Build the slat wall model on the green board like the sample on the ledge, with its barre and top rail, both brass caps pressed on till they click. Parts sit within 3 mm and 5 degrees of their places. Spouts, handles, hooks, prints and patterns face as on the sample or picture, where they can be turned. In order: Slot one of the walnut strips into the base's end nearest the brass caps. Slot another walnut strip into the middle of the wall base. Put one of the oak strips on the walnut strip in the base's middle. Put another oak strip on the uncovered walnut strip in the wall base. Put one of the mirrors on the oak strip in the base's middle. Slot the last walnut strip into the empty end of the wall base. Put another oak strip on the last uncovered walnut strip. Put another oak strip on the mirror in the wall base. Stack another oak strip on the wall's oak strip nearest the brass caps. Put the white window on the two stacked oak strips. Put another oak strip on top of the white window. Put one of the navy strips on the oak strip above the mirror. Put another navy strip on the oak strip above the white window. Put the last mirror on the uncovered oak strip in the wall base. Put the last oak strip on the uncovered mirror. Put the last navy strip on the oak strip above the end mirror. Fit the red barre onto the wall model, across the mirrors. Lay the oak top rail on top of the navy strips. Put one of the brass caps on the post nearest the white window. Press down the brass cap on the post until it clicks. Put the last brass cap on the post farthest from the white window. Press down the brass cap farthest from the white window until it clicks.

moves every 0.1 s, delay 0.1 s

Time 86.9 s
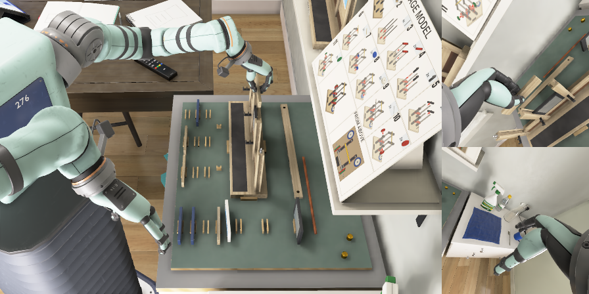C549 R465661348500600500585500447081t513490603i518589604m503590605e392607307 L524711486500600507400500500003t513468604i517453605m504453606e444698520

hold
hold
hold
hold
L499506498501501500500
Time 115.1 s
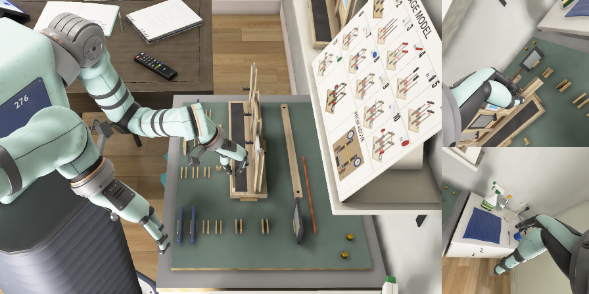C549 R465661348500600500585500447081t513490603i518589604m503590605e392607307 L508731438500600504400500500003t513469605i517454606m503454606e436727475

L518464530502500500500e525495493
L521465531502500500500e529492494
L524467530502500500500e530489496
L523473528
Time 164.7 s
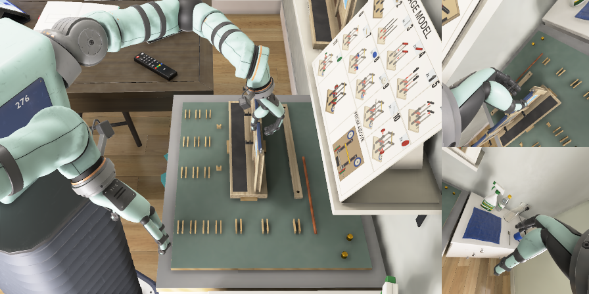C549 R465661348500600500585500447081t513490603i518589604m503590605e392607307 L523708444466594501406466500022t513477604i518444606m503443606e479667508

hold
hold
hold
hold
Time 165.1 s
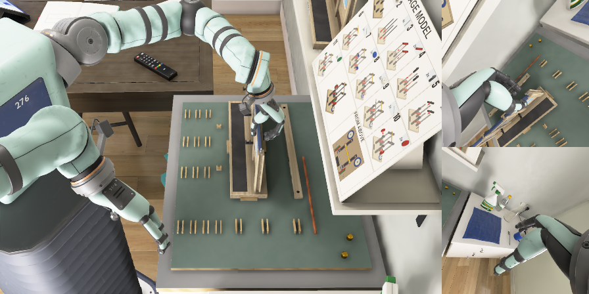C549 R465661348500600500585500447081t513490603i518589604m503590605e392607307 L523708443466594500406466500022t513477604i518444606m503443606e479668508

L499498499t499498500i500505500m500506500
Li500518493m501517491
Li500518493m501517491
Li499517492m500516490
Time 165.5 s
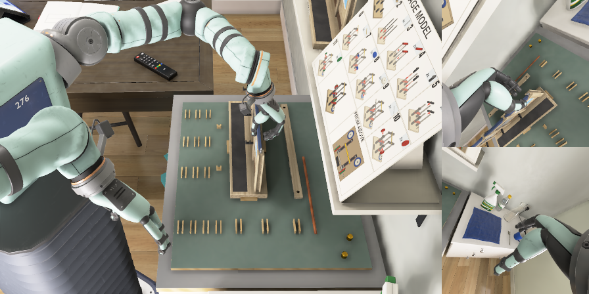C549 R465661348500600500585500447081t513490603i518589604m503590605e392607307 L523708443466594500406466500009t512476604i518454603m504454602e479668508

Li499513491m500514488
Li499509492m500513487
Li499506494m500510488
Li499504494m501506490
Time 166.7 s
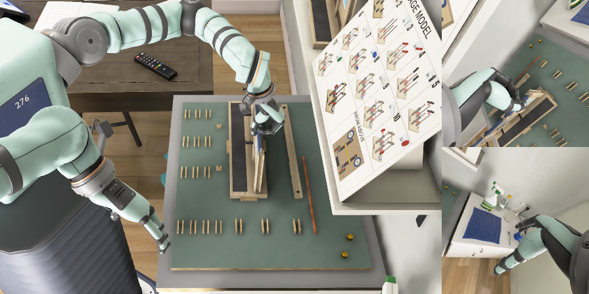C549 R465661348500600500585500447081t513490603i518589604m503590605e392607307 L523708443466594500406466500000t512477605i516474581m504474571e479668508

Li500501494m500498495
Li500501494m500498496
Li500500494
Li500500494
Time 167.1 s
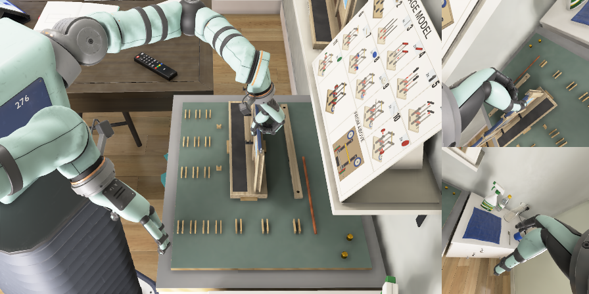C549 R465661348500600500585500447081t513490603i518589604m503590605e392607307 L523708443466594500406466500000t512477605i516474576m504472565e479668508

Li500500494
Li500499494
Li500499495
Li500499496
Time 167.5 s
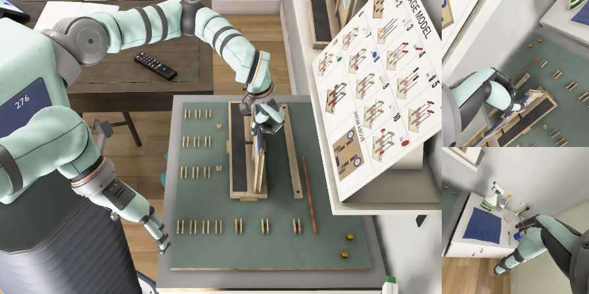C549 R465661348500600500585500447081t513490603i518589604m503590605e392607307 L523708443466594500406466500000t512476605i516473568m504471564e479668508

Li500499497
hold
R498500500 Li500500499
R498503500 L498497500
R499505499e501506500 Le502503499
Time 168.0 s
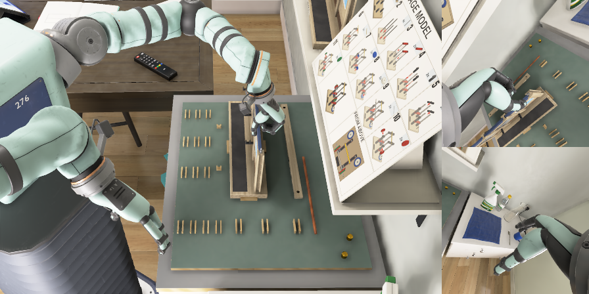C549 R465661348500600500585500447081t513490603i518589604m503590605e392607307 L523708443466594500406466500000t512476605i516472564m504471564e479668508

R499507499e501509500 Le503505499
R499510499e501511499 Le503505500
R499510500e502512499 Le503503500
R498513500e502514499 Le504504500
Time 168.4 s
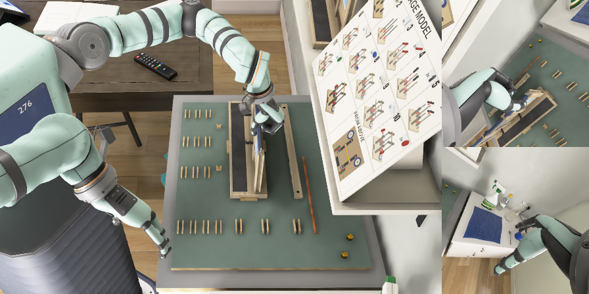C549 R465666348500600500585500447081t513490603i518589604m503590605e393611307 L523708443466594500406466500000t512476605i516472564m504471564e480670508

R498515499e502516498 Le504505500
R498516499e503518498 Le504505500
R499517500e504519498 L499496500e504505500
R499518500e505521497 Le504506499
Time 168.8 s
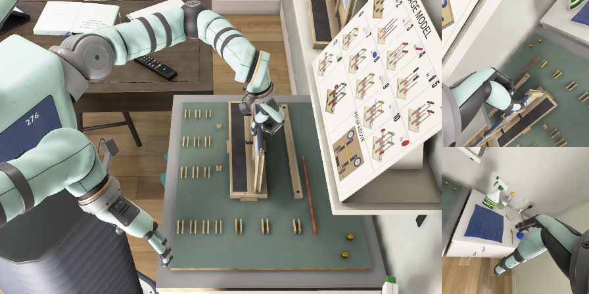C549 R465674347500600500585500447081t513490603i518589604m503590605e394619306 L523708443466594500406466500000t512476605i516472564m504471564e481672508

R498519500e505521497 Le504505499
R498520500e505521497 Le503505499
R498520499e505521496 Le503506499
R498520499e505520496 Le503505499
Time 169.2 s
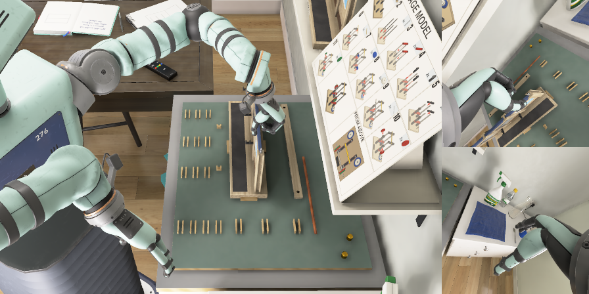C549 R465683348500600500585500447081t513490603i518589604m503590605e396628304 L523708443466594500406466500000t512476605i516472564m504471564e482674509

R498520500e506520497 Le502505499
R498519500e506521497 Le502506498
R499518500e505521496 L498498500e502507498
R499517499e505521496 Le502508498
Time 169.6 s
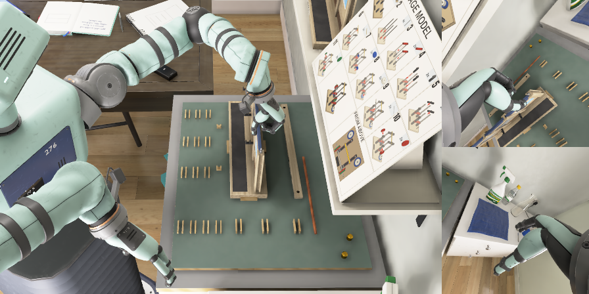C549 R465693347500600500585500447081t513490603i518589604m503590605e398637303 L523708443466594500406466500000t512476605i516472564m504471564e483676508

R498515500e505520496 Le502508497
R498514500e505520496 L498499500e502508497
R498512500e504518497 Le502509497
R498510500e504515497 Le502508497
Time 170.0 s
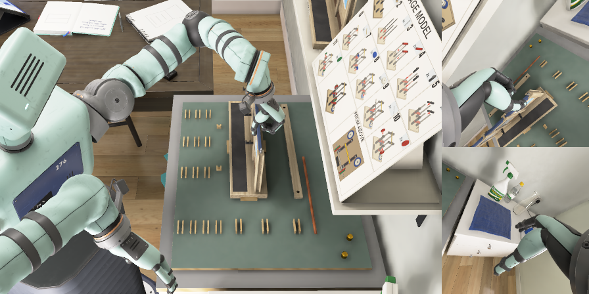C549 R465700347500600500585500447081t513490603i518589604m503590605e399646301 L523708443466594500406466500000t512476605i516472564m504471564e483679508

R498507500e503511498 L499499500e502506497
R498505500e503508499 Le503505498
R498504500e503506499
R498501500
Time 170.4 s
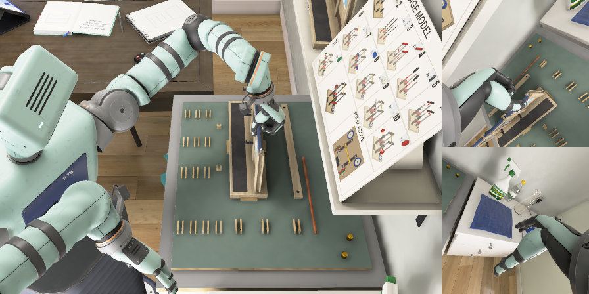C549 R465703348500600500585500447081t513490603i518589604m503590605e400649301 L523708443466594500406466500000t512476605i516472564m504471564e483680507

R498500500
hold
hold
hold
Le498495500
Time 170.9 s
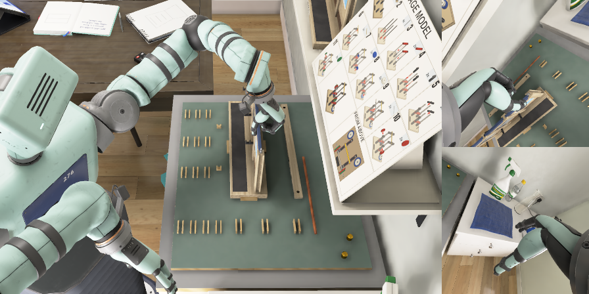C549 R465703348500600500585500447081t513490603i518589604m503590605e400649301 L523708443466594500406466500000t512476605i516472564m504471564e483680507

Le496492501
Le497492500
hold
Le499497500
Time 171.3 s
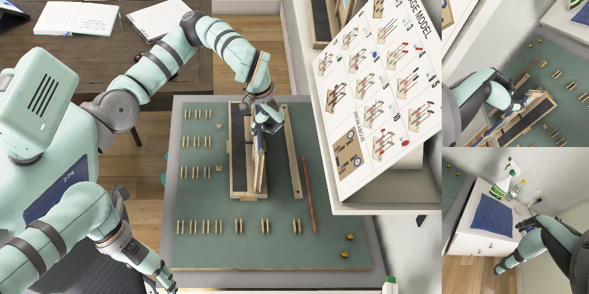C549 R465704348500600500585500447081t513490603i518589604m503590605e400649301 L523708443466594500406466500000t512476605i516472564m504471564e481676507

hold
hold
hold
L505501500500500499500
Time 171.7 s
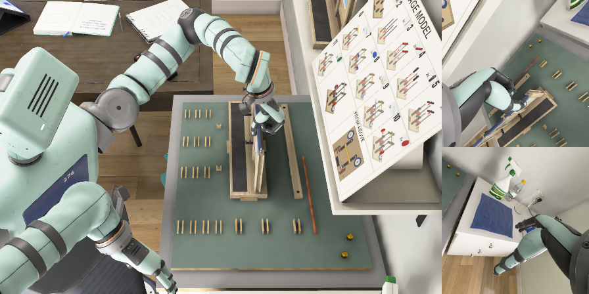C549 R465704348500600500585500447081t513490603i518589604m503590605e400649301 L523708443466594500406466500000t512476605i516472564m504471564e480675507

R498499500 L512505500500500497500
L521514500500500495500
L528521500500500494500
L527523500500500494500
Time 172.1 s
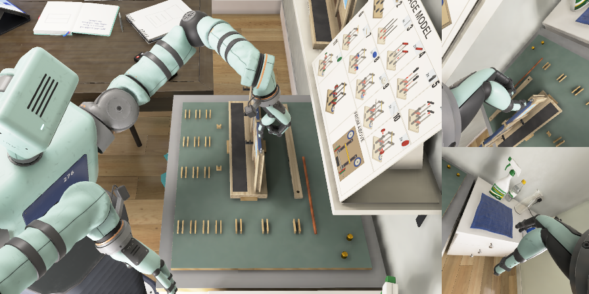C549 R465704348500600500585500447081t513490603i518589604m503590605e400649301 L530713443470595500405470500000t512476605i516472564m504471564e483679506

L521521501500499495500
L511513500
L504505500500500498500
hold
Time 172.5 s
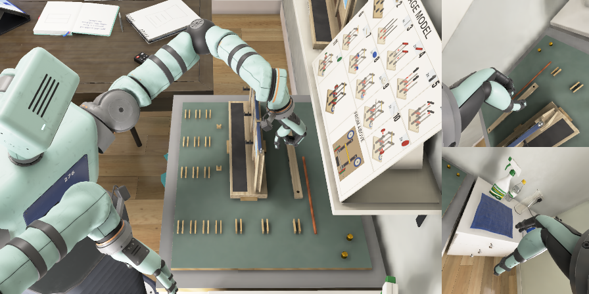C549 R465704348500600500585500447081t513490603i518589604m503590605e400649301 L539721443475597500403475500000t512476605i516472564m504471564e485682505

hold
hold
hold
Le501497498
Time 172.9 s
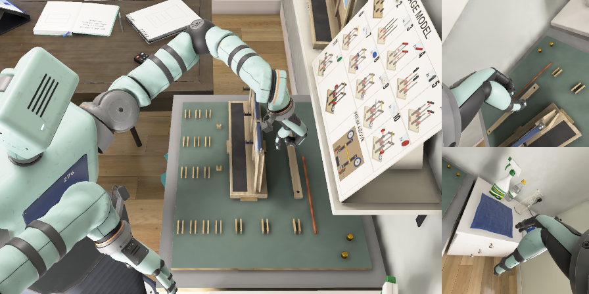C549 R465704348500600500585500447081t513490603i518589604m503590605e400649301 L539721443476597500403476500000t512476605i516472564m504471564e485682505

hold
Le500494498
Le499491498
hold
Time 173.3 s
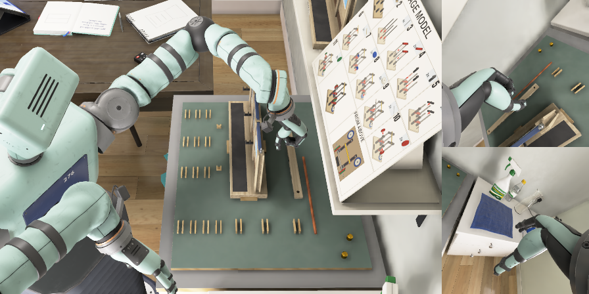C549 R465704348500600500585500447081t513490603i518589604m503590605e400649301 L539721443476597500403476500000t512476605i516472564m504471564e484678505

hold
hold
L502507500
L507517500
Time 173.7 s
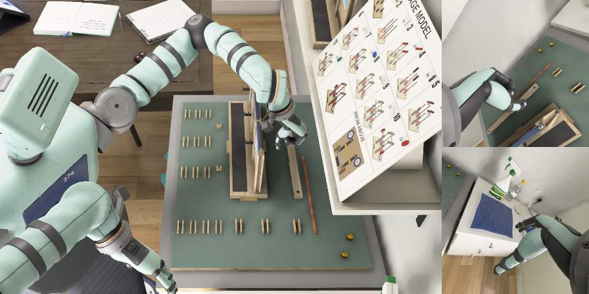C549 R465704348500600500585500447081t513490603i518589604m503590605e400649301 L539723443476597500403476500000t512476605i516472564m504471564e484678505

L511531500
L513542499
L515547500
L517547500e513521491
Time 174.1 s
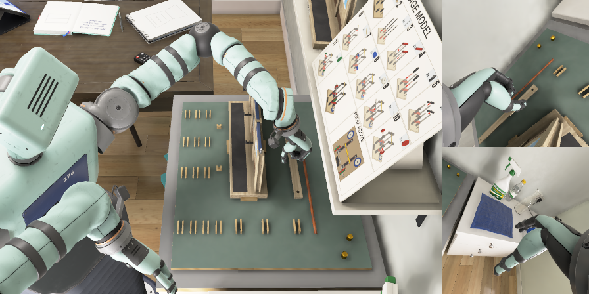C549 R465704348500600500585500447081t513490603i518589604m503590605e400649301 L546740443475597500403475500000t512476605i516472564m504471564e488685503

L522543500e515523487
L527539500
L529534500
L526527500
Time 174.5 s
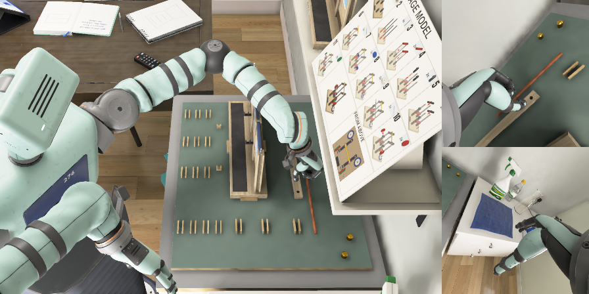C549 R465704348500600500585500447081t513490603i518589604m503590605e400649300 L556757443475597500403475500000t512476605i516472564m504471564e493693499

L515516500
L505505500
hold
L499498499
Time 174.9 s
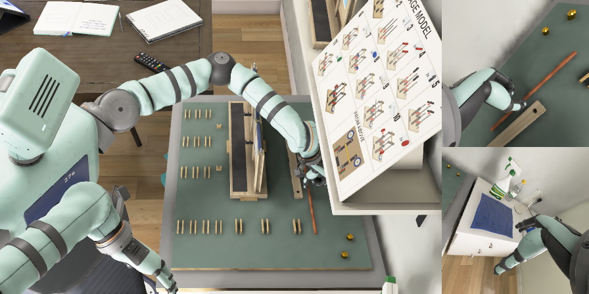C549 R465704348500600500585500447081t513490603i518589604m503590605e400649300 L562763443476597500403476500000t512476605i516472564m504471564e497699494

L499498499
hold
hold
Le502492496
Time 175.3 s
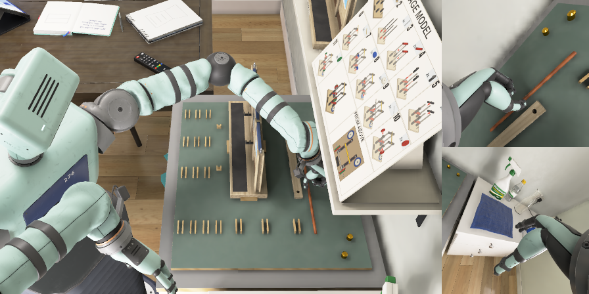C549 R465704348500600500585500447081t513490603i518589604m503590605e400649300 L562763443476597500403476500000t512476605i516472564m504471564e497699494

Le503486495
Le504484493
Le504484492
Le503486493
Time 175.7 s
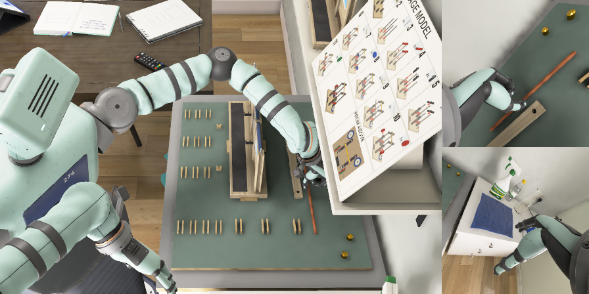C549 R465704348500600500585500447081t513490603i518589604m503590605e400649301 L562763443476597500403476500000t512476605i516472564m504471564e497692492

Le503488493
Le503487492
hold
hold
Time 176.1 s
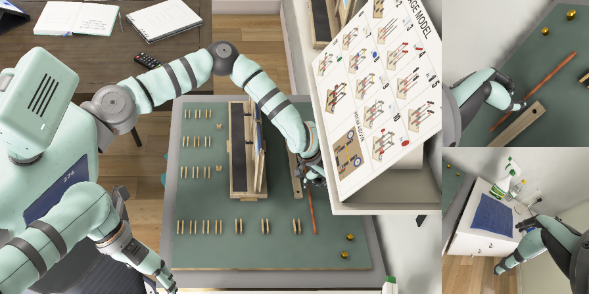C549 R465704348500600500585500447081t513490603i518589604m503590605e400649301 L562763443476597500403476500000t512476605i516472564m504471564e498687490

hold
hold
L499506500
L498513500
L498513500
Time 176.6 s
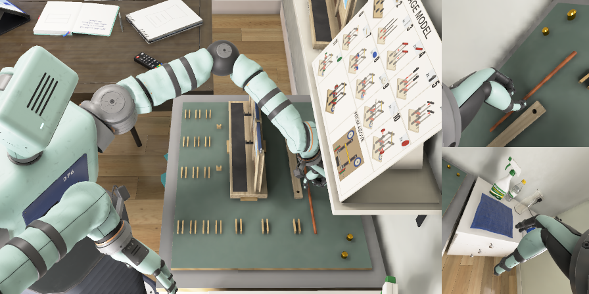C549 R465704348500600500585500447081t513490603i518589604m503590605e400649301 L562766443476597500403476500000t512476605i516472564m504471564e499688490

L499508499
L501503500
L503499500
L506498500500501499500
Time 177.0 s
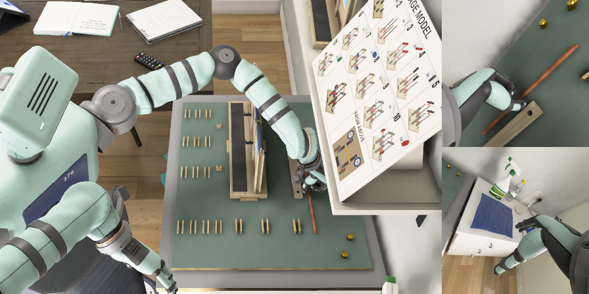C549 R465704348500600500585500447081t513490603i518589604m503590605e400649301 L562769443476597500403476500000t512476605i516472564m504471564e499690489

L508498500
L508498500500500499500
L509497500500500498500
L509497500500500498500
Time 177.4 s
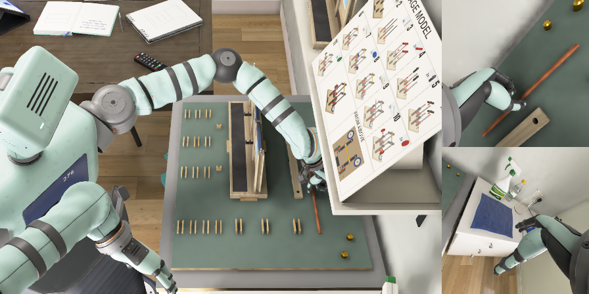C549 R465704348500600500585500447081t513490603i518589604m503590605e400649301 L566769443477597500403477500000t512476605i516472564m504471564e500691487

L508497500
L507497500
L505496499500500498500
L502492499
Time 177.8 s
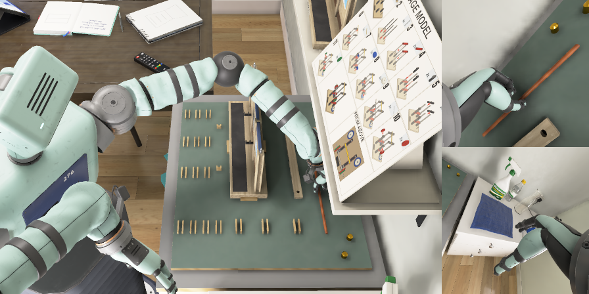C549 R465704348500600500585500447081t513490603i518589604m503590605e400649301 L571769443478598500402478501000t512476605i516472564m504471564e501692485

L500486500
L499480500
L498477500
L498483500
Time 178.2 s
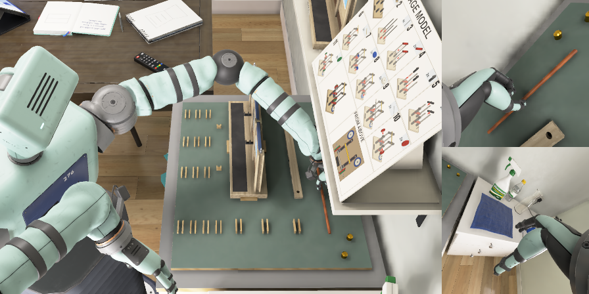C549 R465704348500600500585500447081t513490603i518589604m503590605e400649301 L571763443479598500402479501000t512476605i516472564m504471564e500689486

L499490499
hold
hold
hold
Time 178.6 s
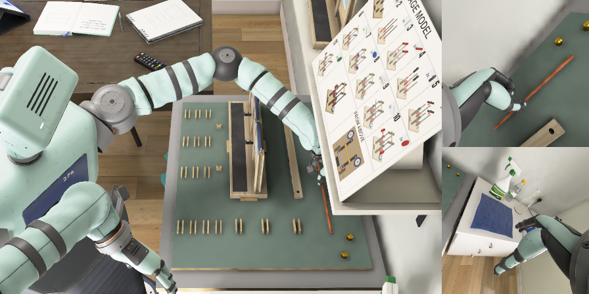C549 R465704348500600500585500447081t513490603i518589604m503590605e400649301 L571760443479598500402479501000t512476605i516472564m504471564e500689486

hold
hold
hold
hold
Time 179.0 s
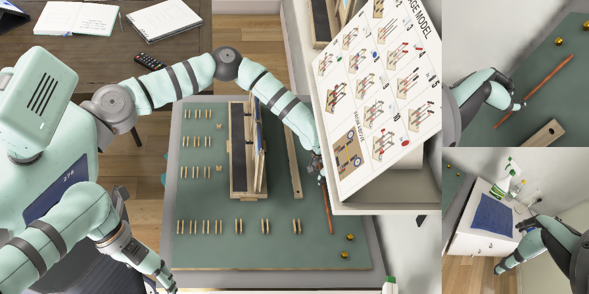C549 R465704348500600500585500447081t513490603i518589604m503590605e400649301 L571760443479598500402479501000t512476605i516472564m504471564e500689486

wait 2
Lt500503500i500500509
Lt500513502i501488531m501498499
Lt500525501i500463542m501495499
Lt500530498i497445530m501495500
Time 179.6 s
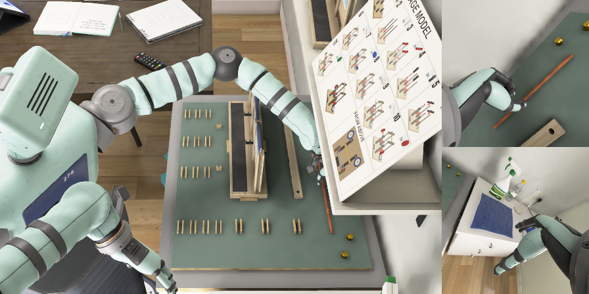C549 R465704348500600500585500447081t513490603i518589604m503590605e400649301 L571760443479598500402479501001t512483606i517469584m505470563e500689486

Lt500523497i498449510m500494499
Li496470498
hold
hold
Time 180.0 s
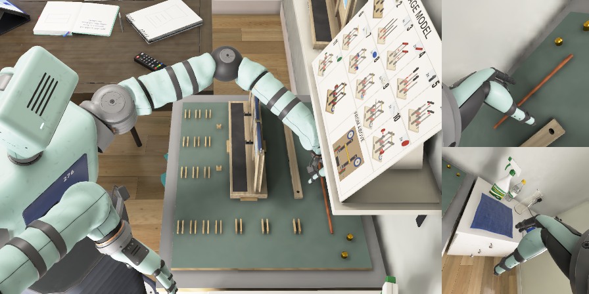C549 R465704348500600500585500447081t513490603i518589604m503590605e400649301 L571760443479598500402479501058t512509604i514413605m505464562e500689486

hold
hold
L497498500t500494501i500503501
L496499500t501491499i500508499
L496500501t500487494i500512493
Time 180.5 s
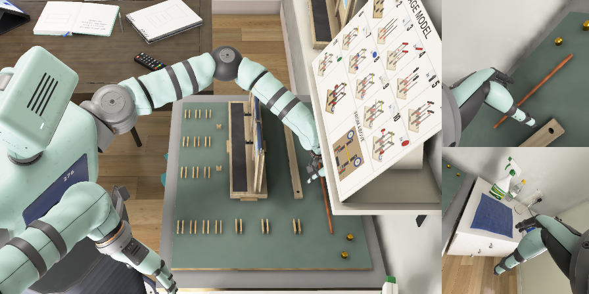C549 R465704348500600500585500447081t513490603i518589604m503590605e400649301 L571760443479598500402479501056t513507604i513414605m505463562e500689487

L495501501500500499500t500487488i500511489
L494501501500500497500t500489487i500510487
L495501502501499496500t500489491i500509492
L496500502501499495500t501489496i501510496
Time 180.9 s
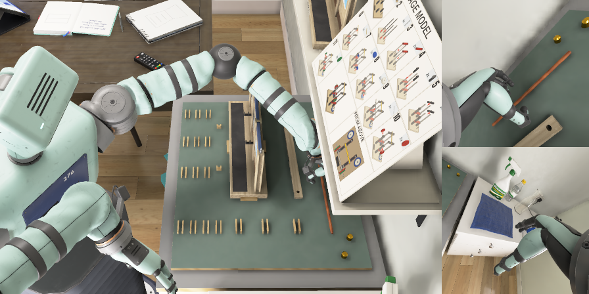C549 R465704348500600500585500447081t513490603i518589604m503590605e400649301 L569761444483599500401483500030t513490592i513432592m505463562e499688489

L496498501500500494500t501490499i501509499
L497498502500500495500t501489500i501512500
L498498502500500495500i501505500
L500499502500500495500i501505500
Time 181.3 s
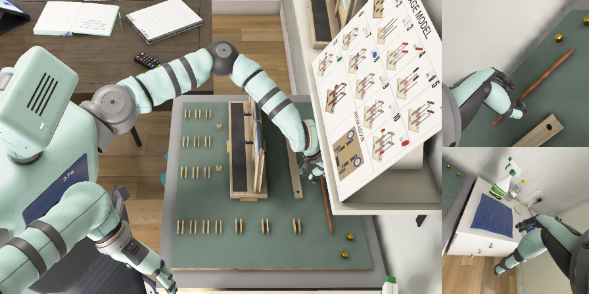C549 R465704348500600500585500447081t513490603i518589604m503590605e400649301 L569761445491600500400491500012t514477591i514444592m505463562e498688491

L501500501500500496500t500501500i500501500
L501500501500500496500t500502499i501507498m500500499
L501501501500500495500t500503500i500502500m500500501
L502502501500500496500t500498500m500500501
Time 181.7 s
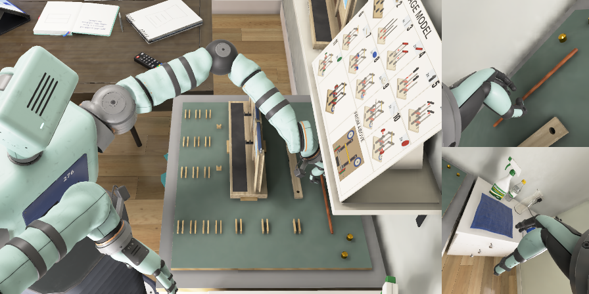C549 R465704348500600500585500447081t513490603i518589604m503590605e400649301 L570762445498600500400498500010t514478590i515448591m505463562e497688492

L502504501500500498500t501492497i501506497m500500499
L502505501500500499500t501498500i500499501m501500500e504501494
L501505501t500497499i500502499m500500499
L500503500t500502501i499496502m500500501
